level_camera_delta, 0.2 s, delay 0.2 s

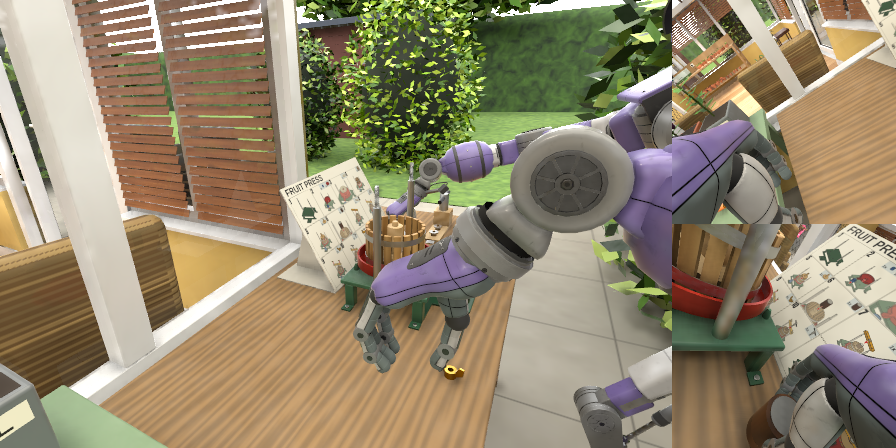R 181 479 1088, 0 100 0, -96 0 -29, 42, tips 15 16 124, 23 72 125, 6 73 125, -10 41 62. L 68 266 313, 0 100 0, 91 0 -40, 32, tips 15 -23 124, 21 -70 125, 4 -70 125, -13 -71 122. Base. Camera 529, -2 37 93, 100 4 0

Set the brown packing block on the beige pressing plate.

R495434499500511500485t500512498i500494499m500493498r500500496 L500500500500500500501t500500500i500500500m499500500r500499500 B500500500
